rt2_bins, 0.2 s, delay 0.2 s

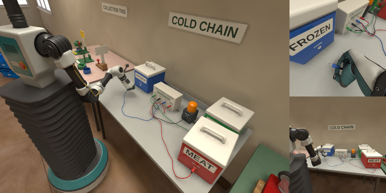R 445 -376 57, 43 21 -88, -13 -95 -29, 1, tips 18 34 106, 19 56 108, 7 45 62, -10 43 56, -22 42 50. Base. Camera -540 -836 771, 76 25 -60, 33 -94 4

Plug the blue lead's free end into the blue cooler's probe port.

0 134 124 125 132 128 102 255 128 128 128 128 128 128 128 128 128 128 128 128 128 128 128 128 128 128
